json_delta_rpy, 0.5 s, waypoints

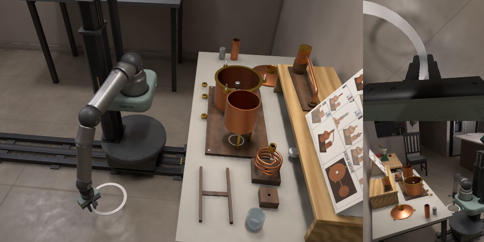R -134 -484 137, 0 0 -100, -64 -77 0, 16. Base. Camera 431 -1342 1596, -7 74 -67, 99 10 1

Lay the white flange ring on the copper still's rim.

{"arm": {"position": {"x": -0.2, "y": -0.1, "z": 127.2}, "rotation": {"roll": 0.2, "pitch": -0.1, "yaw": 0.0}, "grip": 0.00}}
